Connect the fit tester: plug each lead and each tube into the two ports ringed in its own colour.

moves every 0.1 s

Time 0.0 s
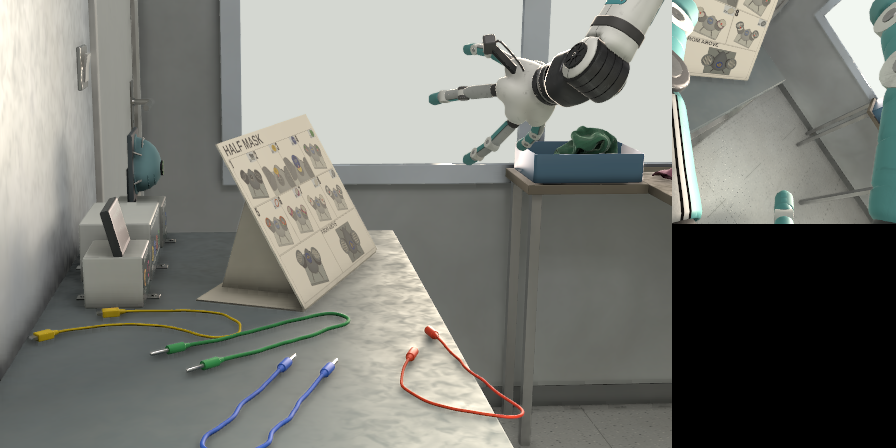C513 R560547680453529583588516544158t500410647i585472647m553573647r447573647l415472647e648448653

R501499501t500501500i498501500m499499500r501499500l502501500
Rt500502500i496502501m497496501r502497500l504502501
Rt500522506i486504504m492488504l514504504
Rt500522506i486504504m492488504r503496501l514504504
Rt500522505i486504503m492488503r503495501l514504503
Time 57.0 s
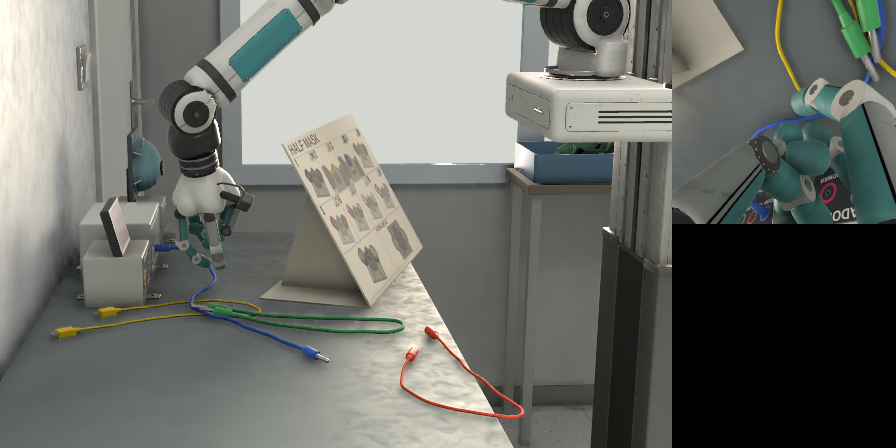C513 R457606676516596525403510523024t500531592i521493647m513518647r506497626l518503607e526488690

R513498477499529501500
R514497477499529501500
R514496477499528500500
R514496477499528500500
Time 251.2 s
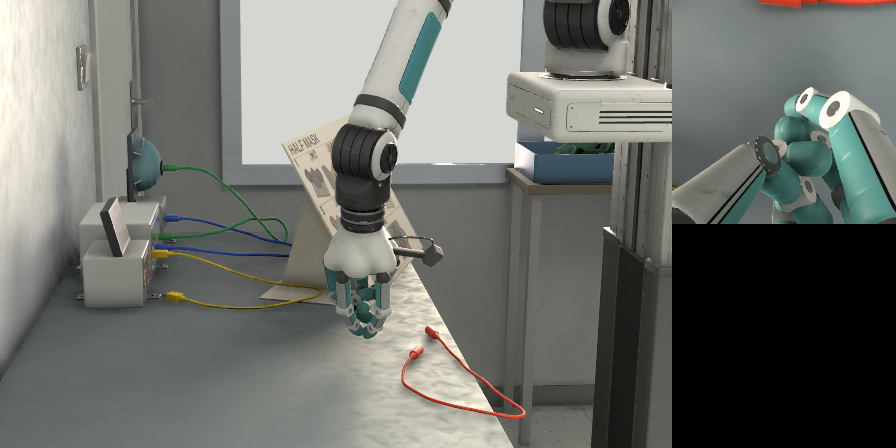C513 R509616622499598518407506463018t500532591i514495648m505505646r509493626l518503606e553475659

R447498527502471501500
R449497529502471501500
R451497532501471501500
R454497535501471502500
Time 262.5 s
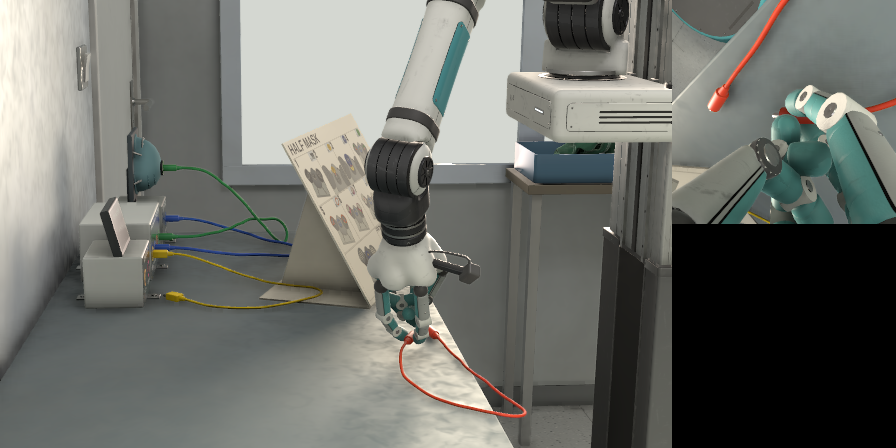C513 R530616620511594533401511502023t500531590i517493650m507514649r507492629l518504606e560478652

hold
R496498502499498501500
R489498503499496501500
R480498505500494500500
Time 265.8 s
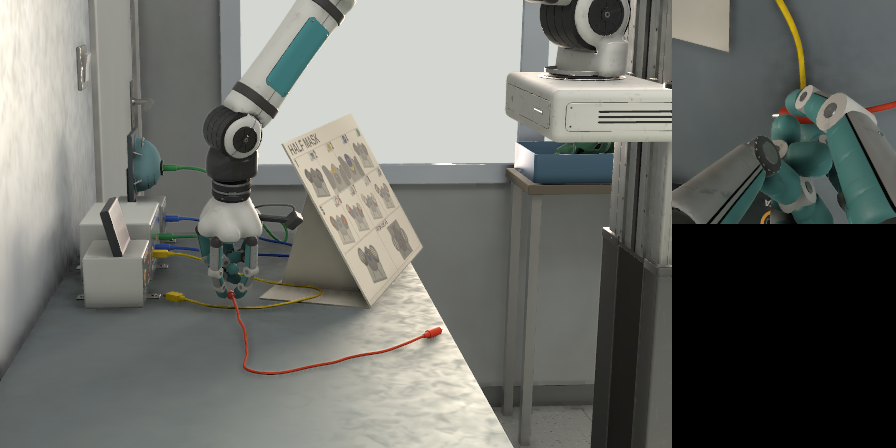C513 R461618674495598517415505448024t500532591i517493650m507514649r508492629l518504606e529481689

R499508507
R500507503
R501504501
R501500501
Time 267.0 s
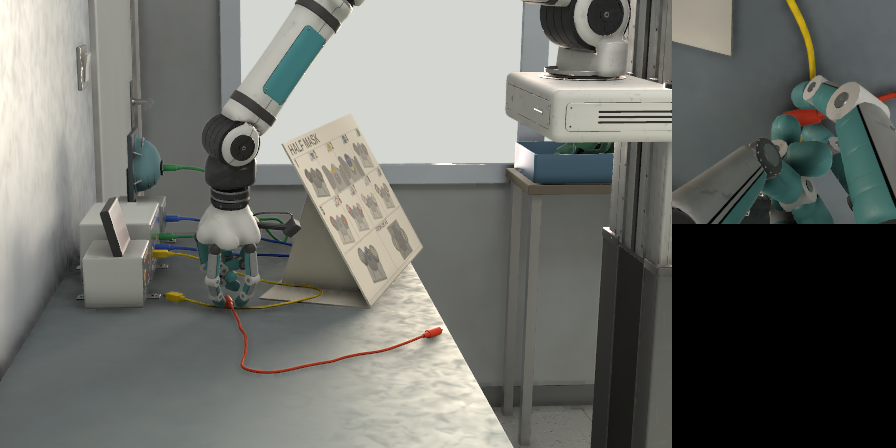C513 R460621676496598517415505448029t500532590i524491650m512521649r508492629l518504606e528483690

Ri506499499m505504499
Ri506499499m505504499
Rt500497510
Ri501500498m501501498
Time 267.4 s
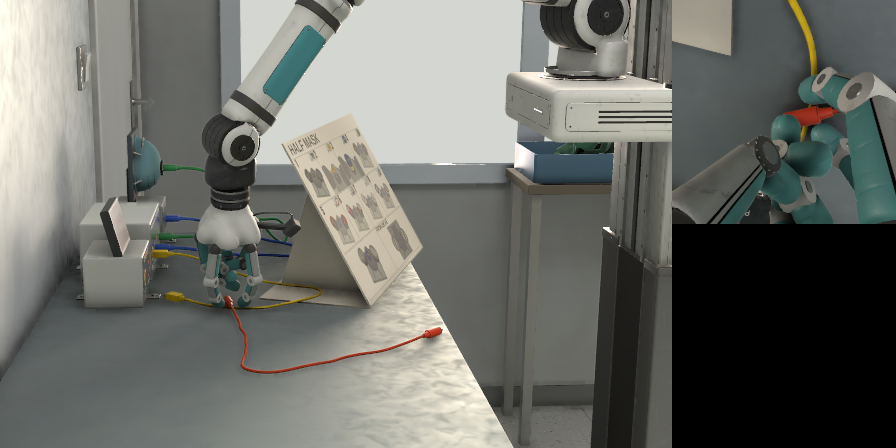C513 R460621676496598517415505448033t500531590i530490649m518525648r508492629l518504606e528483690

Ri499501498
hold
R501499501499500500500
R501499500499499500500
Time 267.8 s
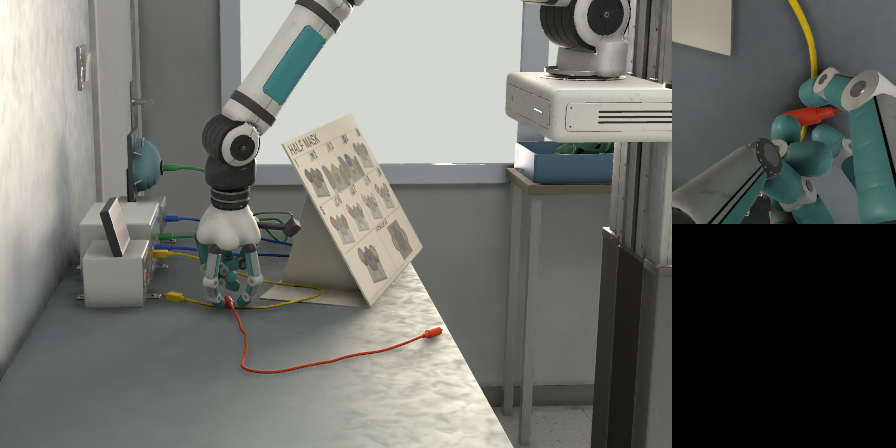C513 R460621676496599516415505448033t500531590i529491647m517524646r508492629l518504606e528483690

R501499499499498500500t500496509
R501499496498495499500
R502499495497493499500
R502499495497493499500t500497510
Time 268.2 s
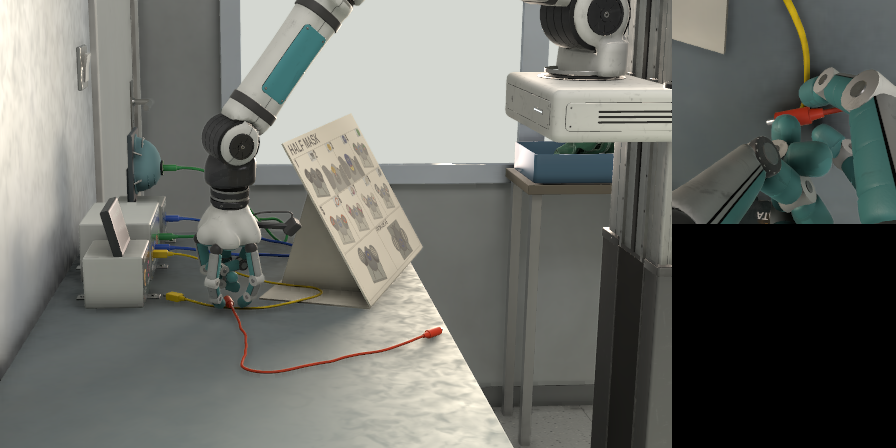C513 R461621674496599513418504443032t500531590i529491647m517524646r508492629l518504606e528483690

R502500495497493499500
R501501496497494499500
R501502498
R501501500499499500500
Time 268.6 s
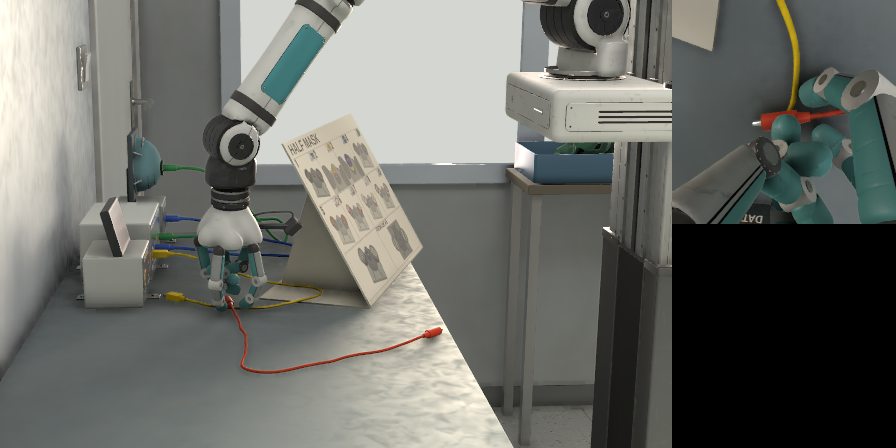C513 R461622672496599510423503436033t500532591i529491647m517524646r508492629l518504606e528483690

hold
Rt500496509
hold
Ri494502501m497495501
Rt500497510
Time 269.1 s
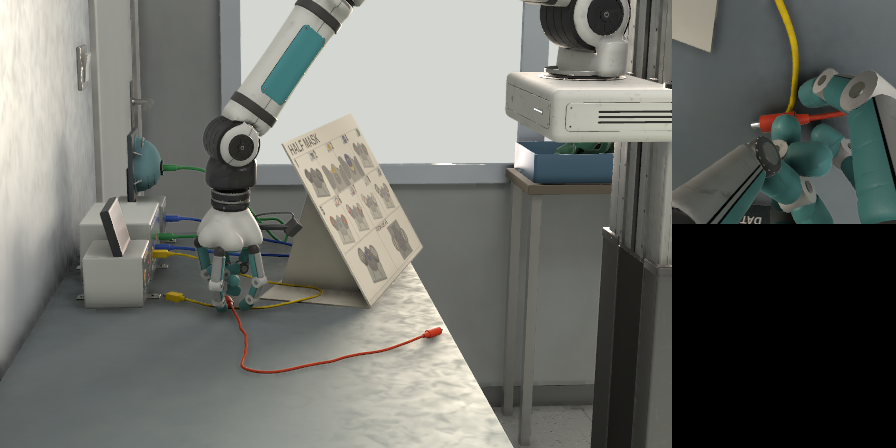C513 R461622672496599509423503436031t500531590i527491648m517523647r508492629l518504606e528483690

Rm497495501
Ri494502501m496495501
Ri494502500m496495500
Ri494502500m496495500
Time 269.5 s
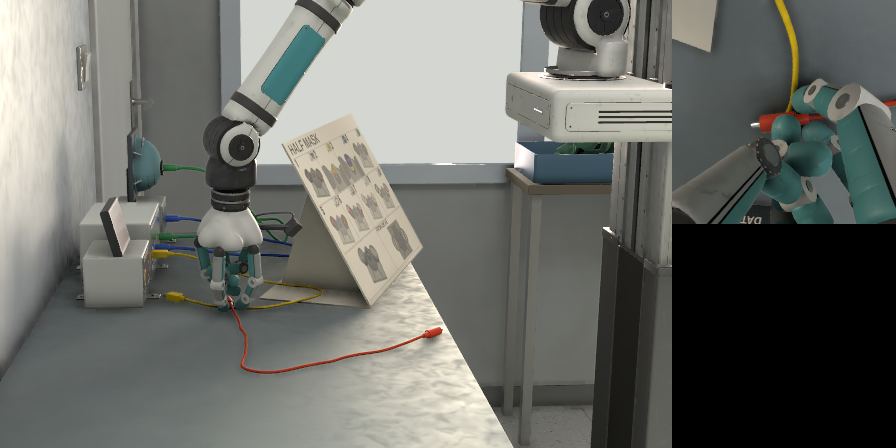C513 R461622672496599509423503436027t500531590i521493649m513517648r508492629l518504606e528483690

Ri492503498m496494499
Rt500496509i491503497m495493498
Ri491503497m495493497
Ri491503497m495492497
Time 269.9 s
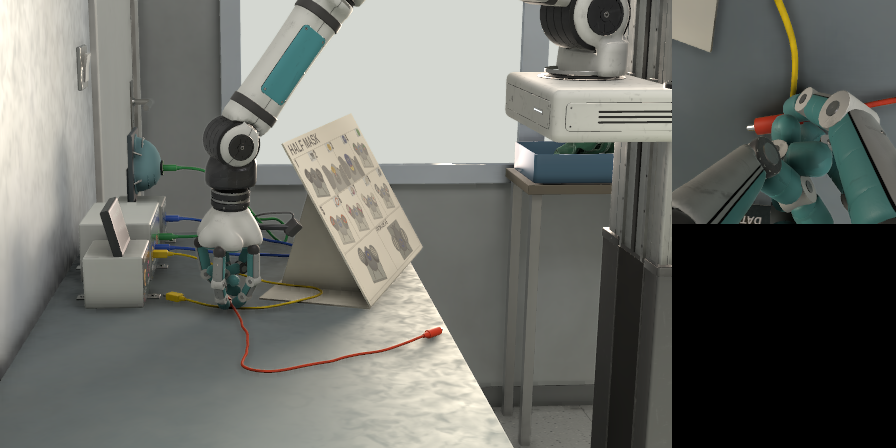C513 R461622672496599509423503436022t500531590i513494647m507513647r508492629l518504606e528483690

Rt500497510i491505496m496492497
Rm499493497
Ri493506496m500494498
Rm502494498
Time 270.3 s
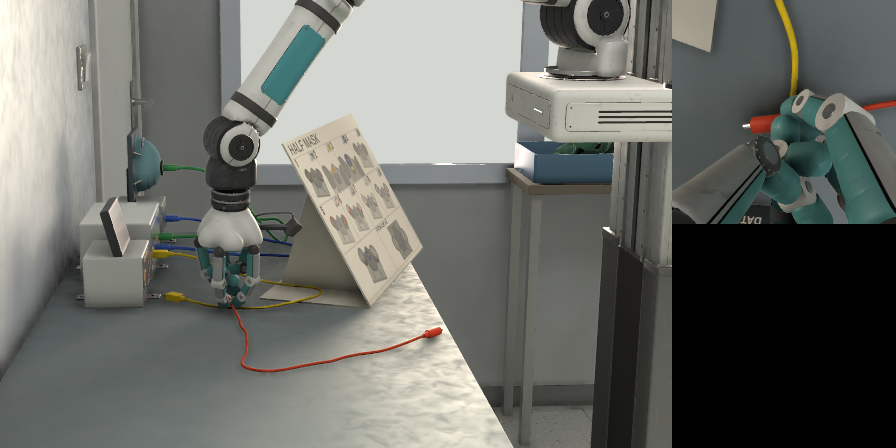C513 R461622672496599509423503436021t500532591i512494647m505512647r507492629l518504606e528483690

hold
hold
R501497501
R501494501500499500500
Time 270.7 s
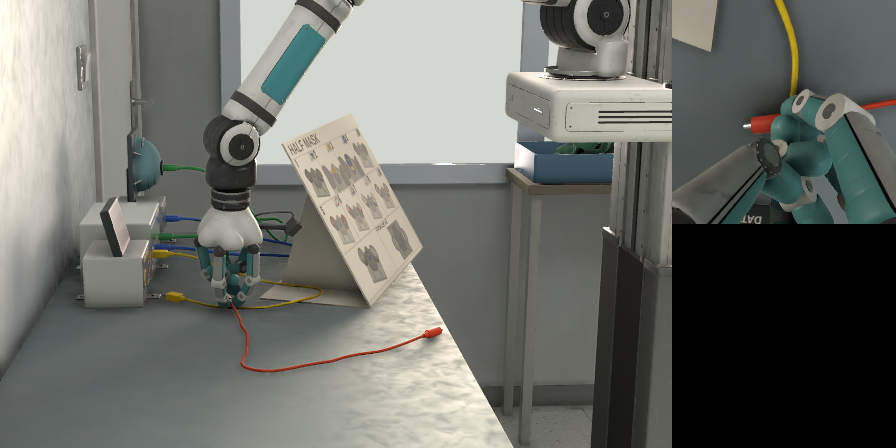C513 R461622672496599509423503436021t500532591i512494647m505512647r507492629l518504606e528483690

R500491501
R498490503501496500500
R497489505502494501500
R496490506502493501500
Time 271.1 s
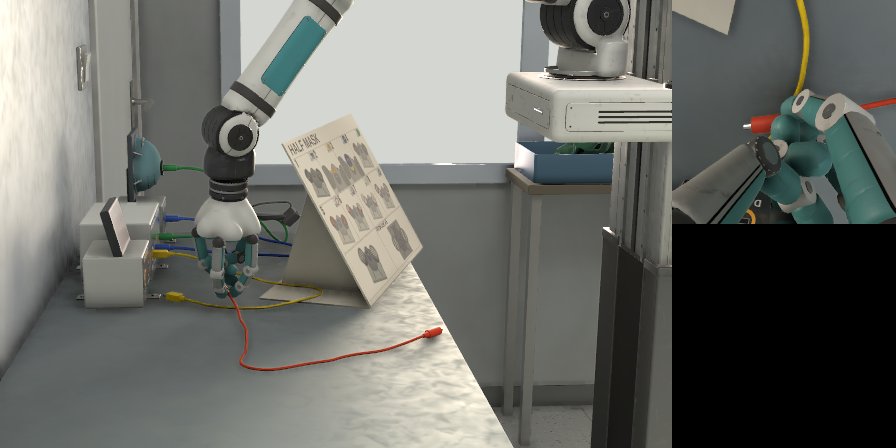C513 R459617673495599511428504431021t500532591i512494647m505512647r507492629l518504606e529481691

R496492506501493501500
R497495505501494501500
R498497503501496500500
hold
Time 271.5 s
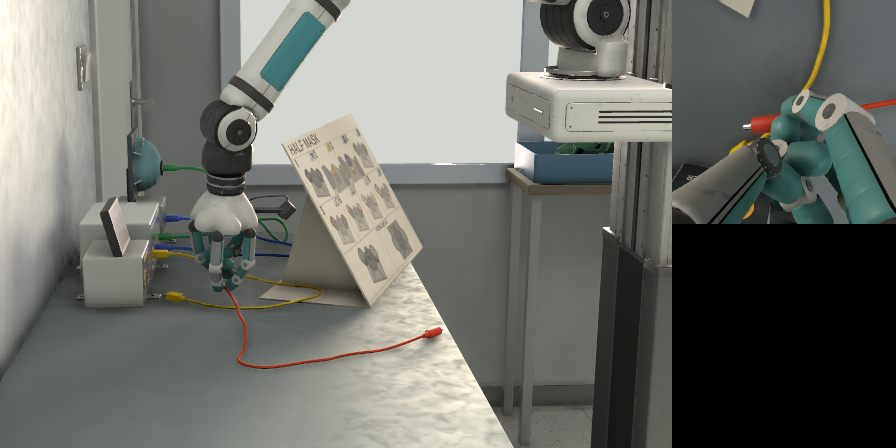C513 R458616674493599512433504426021t500532591i512494647m505512647r507492629l518504606e529480691

hold
hold
R501498501
hold
R499498503500497501500
